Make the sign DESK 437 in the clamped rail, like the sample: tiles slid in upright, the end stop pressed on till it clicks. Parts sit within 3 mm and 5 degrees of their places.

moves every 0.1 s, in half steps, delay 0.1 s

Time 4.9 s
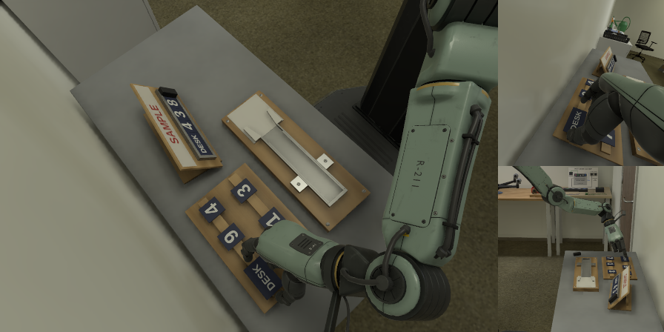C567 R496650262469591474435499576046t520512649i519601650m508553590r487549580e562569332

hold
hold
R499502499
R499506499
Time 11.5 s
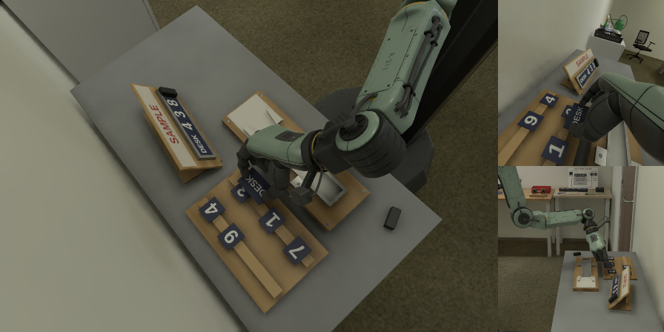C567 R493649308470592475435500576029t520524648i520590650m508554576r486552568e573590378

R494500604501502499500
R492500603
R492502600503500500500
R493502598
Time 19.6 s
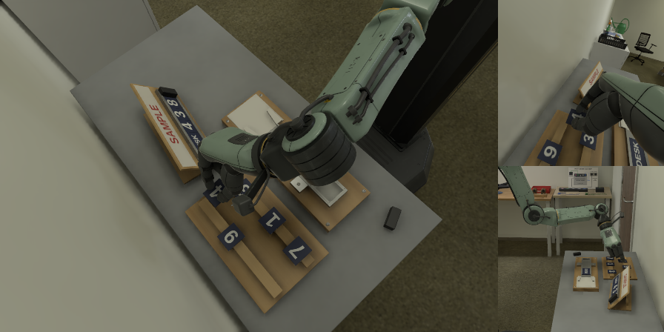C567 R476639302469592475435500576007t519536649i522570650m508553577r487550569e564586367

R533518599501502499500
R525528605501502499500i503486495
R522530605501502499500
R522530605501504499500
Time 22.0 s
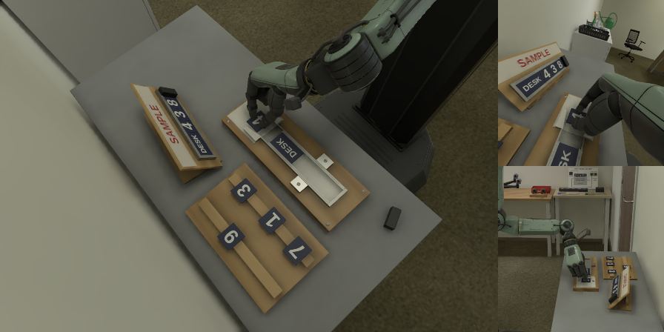C567 R495655346469593478440499580006t519536649i522570651m508553578r487551570e589590402

R536502460t501512497i502487496m500501498r500501498
R533502460t501512497i503485495
R526502467t501510497i502489496m500500501r500500501
R519502479t500503499i500499498m500500502r500498506
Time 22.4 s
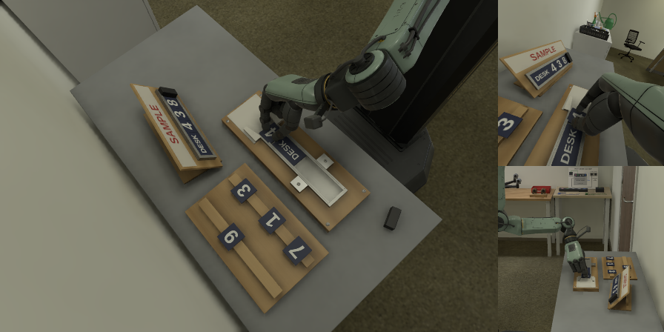C567 R502655338469593479440498580006t520537649i522571651m508554576r487552568e586591400

R511502488t500498500i499506499m500497509r500497511
Rt500496500i499507499m500499510
Ri499507500r500499506
Rt499495500i499503500m499501504
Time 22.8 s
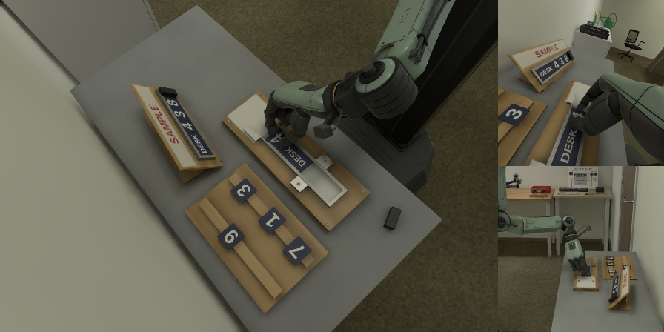C567 R505655335470593478440499580008t520537648i521576650m508552585r487549578e585591399

Rm499500503
Rm500500502
hold
hold
R499490499
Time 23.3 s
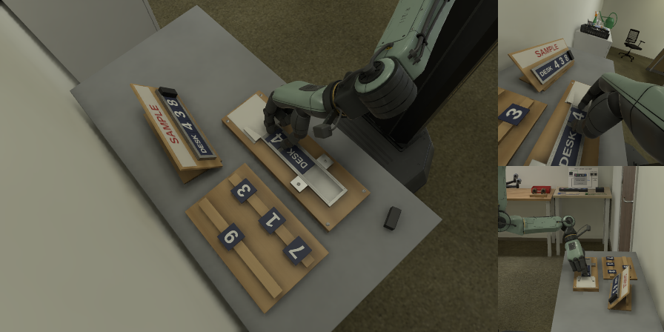C567 R504656335470593478439499580014t519532648i520579650m508553589r487548580e585591399

R497476497t500497500i500502500
R491462486t500495500i499505500
R481454473t500496500
R469458451500498500500
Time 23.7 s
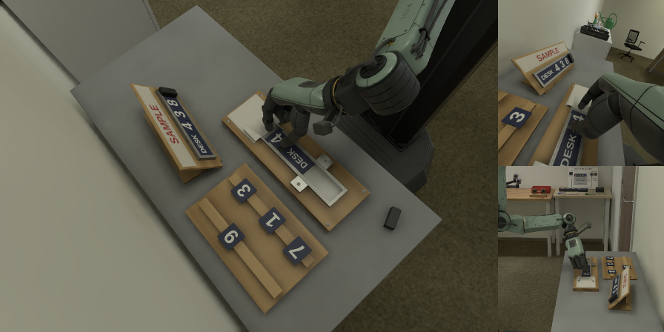C567 R504651333470593478439499580018t519530648i520581650m508553590r487548580e584591399

R456470435500496500500
R450490424500494500500
R447508421499494501500
R453518429499496501500
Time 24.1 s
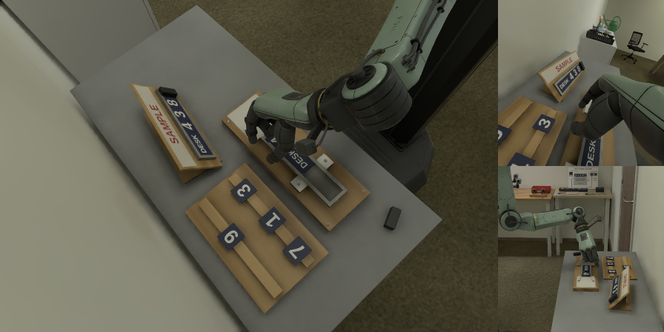C567 R495645320471593477437499578021t519528648i520584650m508553590r487548580e577591386

R462522443
R475524462499498501500
R484522475
R494514489
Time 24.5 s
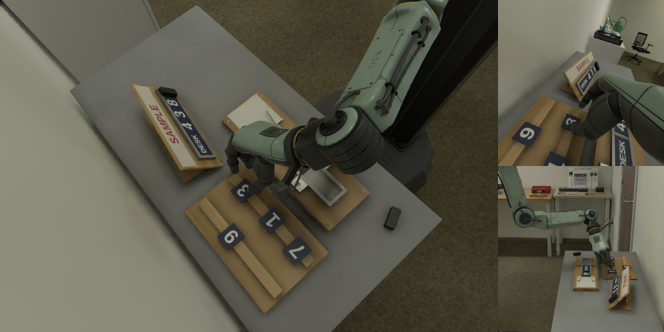C567 R486649307470593477436499577021t519528648i520584650m508553590r487548580e570588373

hold
hold
R500510500
R500520500
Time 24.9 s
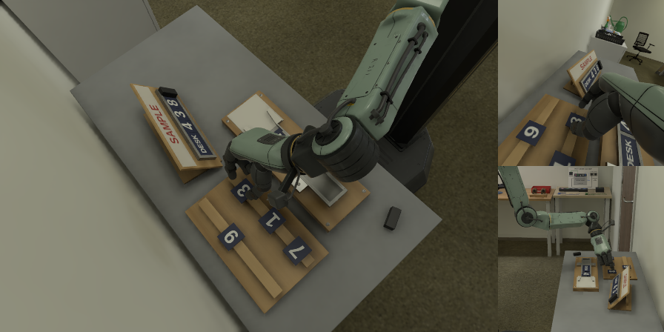C567 R485651306470592476435499576021t519528648i520584650m508553590r487548580e569588372

R500522500
R501520501t500502500i500498500
R501514501t500505500i500495500
R501508501
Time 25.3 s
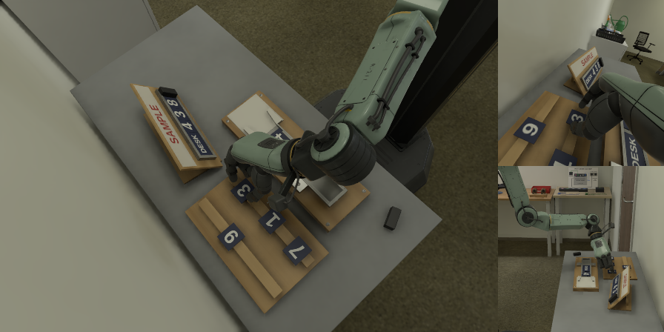C567 R485655306470592476435499576021t519528648i520583650m508553590r487548580e568588371

R500504500t500504500i500495500
Rt500503500i500495500
R500500500t500503500i501495500
Rt500504500i501495500
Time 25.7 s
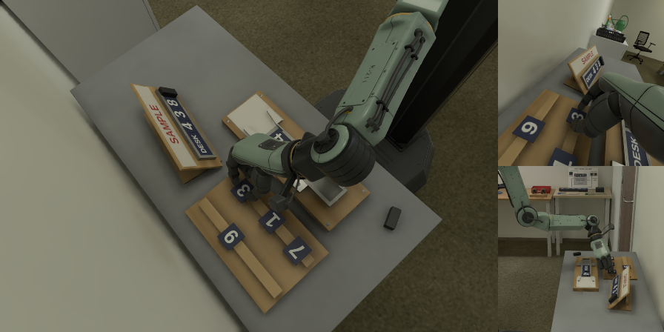C567 R485657306470592476435499576013t519533648i520577650m508553590r487548580e568588371

Rt500504500i501495500
Rt500504500i500495500
Rt500504500i499500500
Rt500501500i500497499
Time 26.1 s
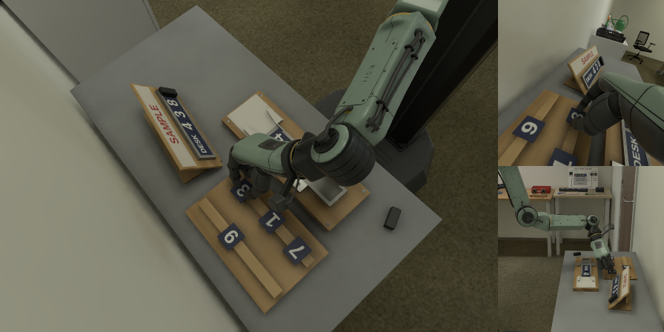C567 R485656306470592476435499576006t520537649i521572651m508553590r487548580e568588371

Rt500506498i501492497m500500498r500500498
Rt500510497i502487496m500499496r500500496
R500498500t500512496i502486495
R500486500t501511497i502488496m500500496r500500496
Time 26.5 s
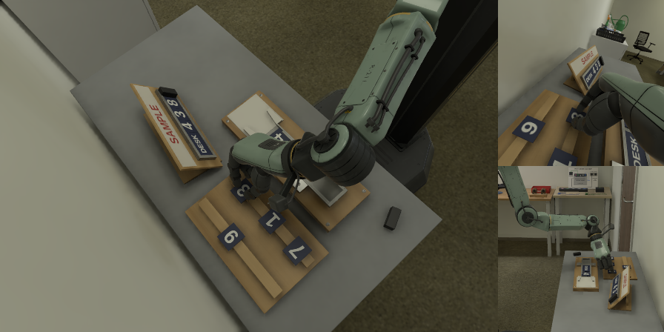C567 R485656306470592476435499576006t520537649i521572650m508553588r487548578e568588371

R502472504t500507498i501492498m500500496r500500497
R513464519t501506499i501494499m500500496r500500497
R524466540m500500496r500501497
R532480558500502500500i501493498m500500496r500501497
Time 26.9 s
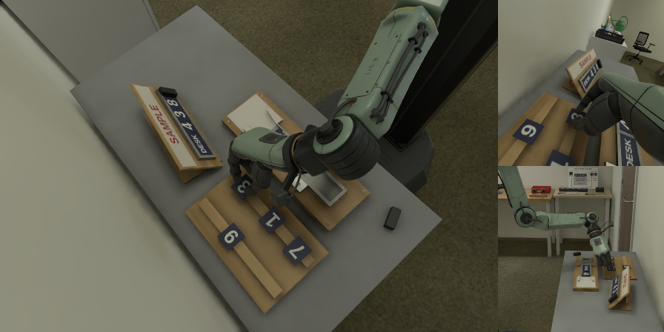C567 R486651308470592476435499576006t519537649i521571650m508552583r487548573e570589374

R534492573t501508498i501492497r500501497
R523500589t501509497i501491497m500501497
R508502600501502499500t501511497i502490497r500501498
R495502605501504499500t501512496i502489496m500501498
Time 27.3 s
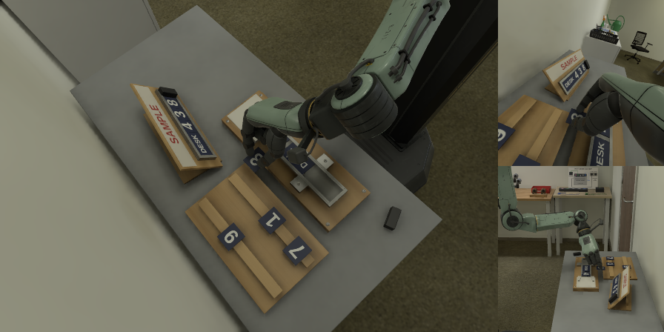C567 R493649323470592476436499577007t519536649i521571650m508553578r487550570e578591388

R488500601501504501500t501513497i502487496r500501498
R488504586r499501499
R491508564m500500499
R496516544501502501500
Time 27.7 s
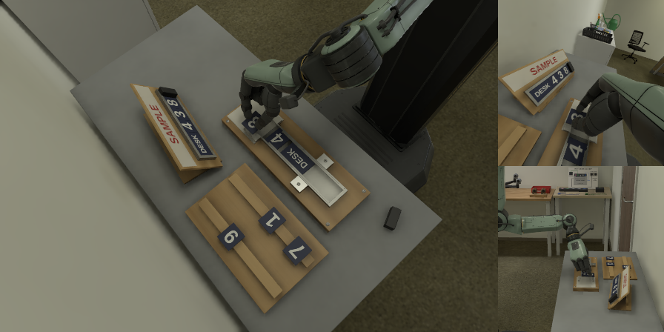C567 R491649345471593477437500578007t519536649i522571650m508554577r486551568e588591400

R499520526
R501516511t501512497i501490497
Rt501508498i501494498
Rt501506498i501495498m500500501
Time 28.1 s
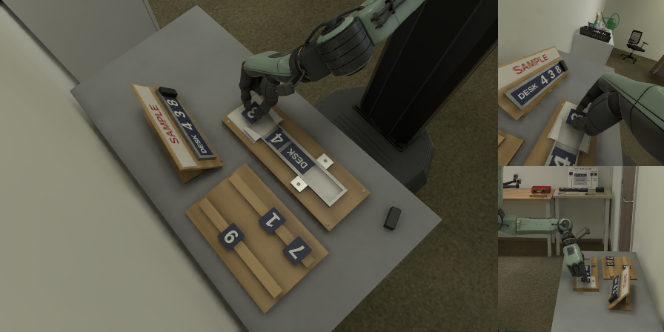C567 R491652351470593477438499578007t519536649i521571650m508554576r486551568e591590403

R500500500m500500502r501500501
Rr501500502
R500506497500502500500
R500512494
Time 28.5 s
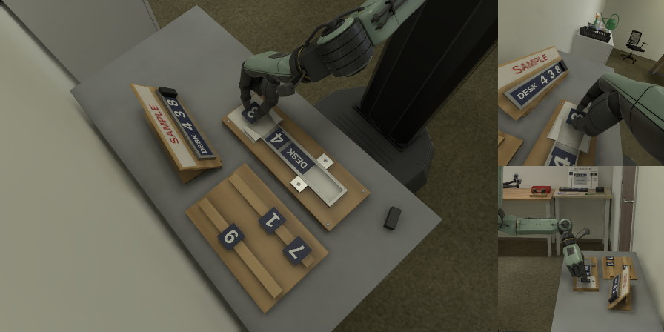C567 R491652352470593478438499578007t519536648i522571650m508554577r487551569e591590403

R502514494500502500500
R505510494
R508506491
R512502487
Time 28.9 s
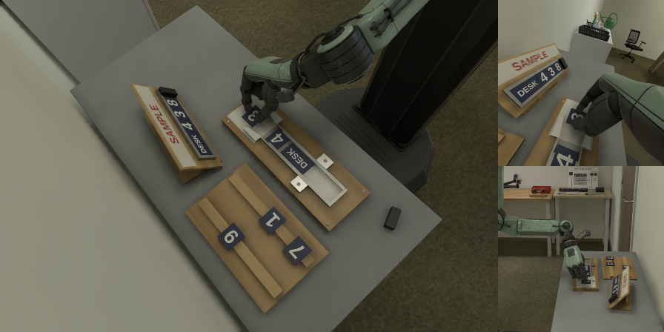C567 R491655350470593478439499579007t519536648i522571650m508554578r487551570e590590402

R519502479
R525502472
R529502464t501506499i501493498m500500501
R533500460t501508499i501492498m500499500
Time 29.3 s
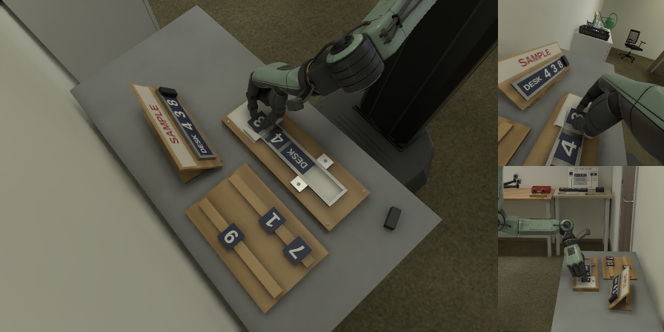C567 R495655346469593478439499579007t519537648i522572650m508554578r487551570e589590402

R534500458t501509498i501490497m500500499r500500499
R532502461i501490497
R525502472t501506498i501494498m500500502r500499501
R517502481t501501499i500501499m500499506r500499506
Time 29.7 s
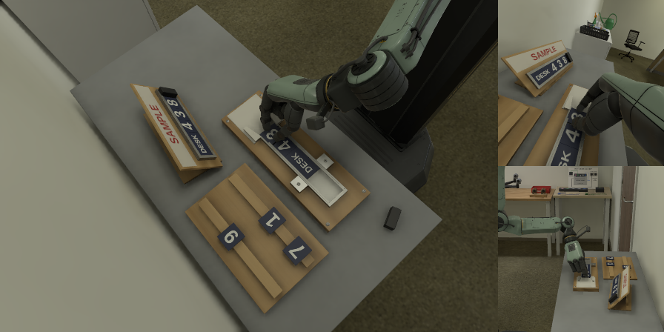C567 R502655337469593478439498580006t519537649i521572650m508554577r487551569e586591400

Rt500497500i499506500m499499510r500500508
R501500496i499507500r500499507
Rt500495501i499505500m500500506r500498505
R500500500
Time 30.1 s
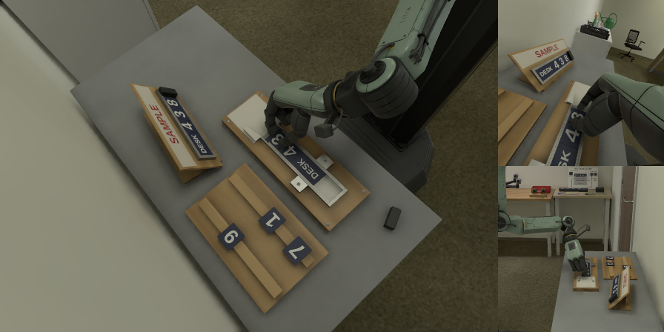C567 R505655335469593478439499579009t520536648i521577650m508552587r487550577e585591400

Rt500498500
Rt499500500
R500498500t500501500
R500486497
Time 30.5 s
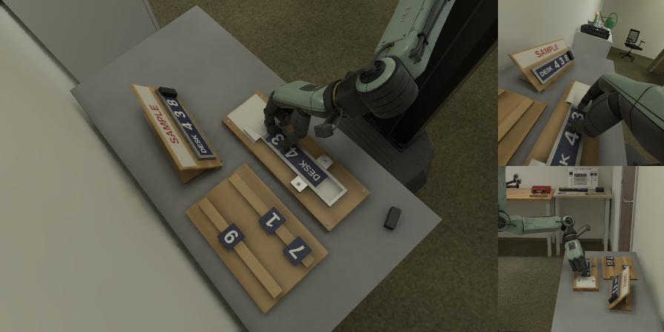C567 R505655335470593478439499579013t520533649i521579650m508552589r487548579e585591400

R501474493t500498500i499502500
R503468476t500494500i499505500
R506470454500498500500
R508482430
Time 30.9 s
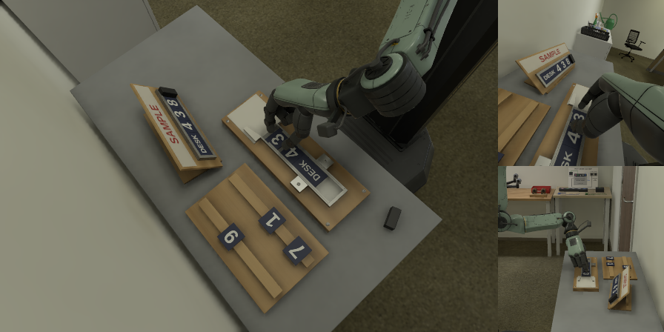C567 R505650331470593478439499579018t519530649i520582650m508552589r487548579e584591399

R510496410500498500500
R511500400500496500500
R512500399
R514500400499498499500
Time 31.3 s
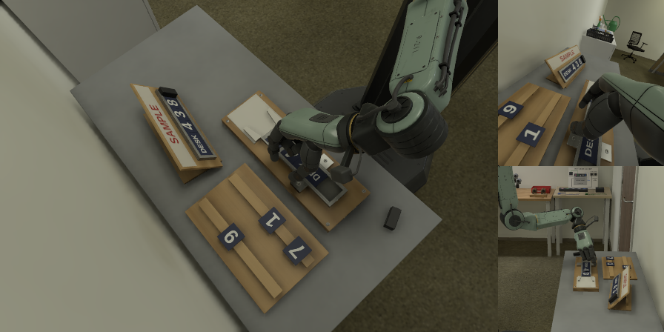C567 R507649311469592477437498578021t519528649i520584650m508552589r487548579e578591385

R514498400499496499500
R514498400
R512500401499496499500
R510500416
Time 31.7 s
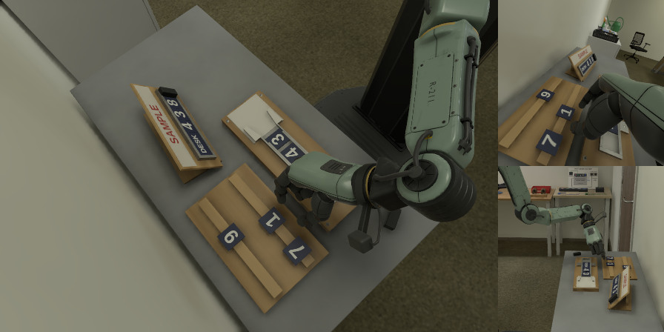C567 R510648289470592477436498577021t519528649i520584650m508552589r487548579e574587366

R507502434
R506508454497498500500
R504514471
R502510489
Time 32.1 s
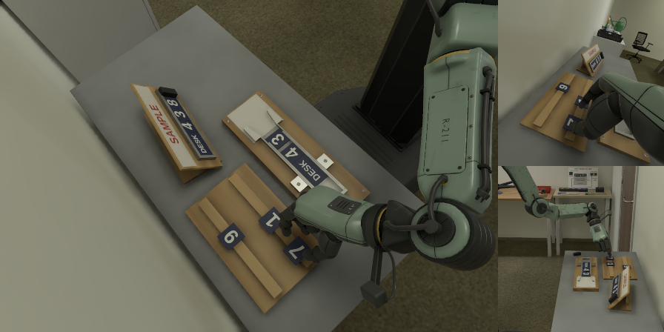C567 R512650276470592476435499576021t519528649i520584650m508552589r487548579e571582351

hold
R500500500500500500500
hold
hold
R499510501
